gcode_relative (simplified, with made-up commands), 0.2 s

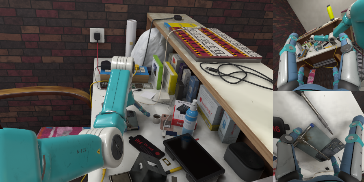R 522 -522 19, 2 -5 -100, 100 -3 3, 109, tips 0 -62 123, 96 0 109, 0 61 123, -94 0 111. L 339 61 326, 8 -99 -7, -95 -10 31, 126, tips 0 73 123, 73 0 123, 0 -73 123, -73 0 123. Camera -131 -443 528, 85 -16 -51, -14 -99 7

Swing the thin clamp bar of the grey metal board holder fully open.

T1 G91 G1 X-0.1 Y-0.1 Z-1.9 A0.0 B0.0 C0.0 S109.1
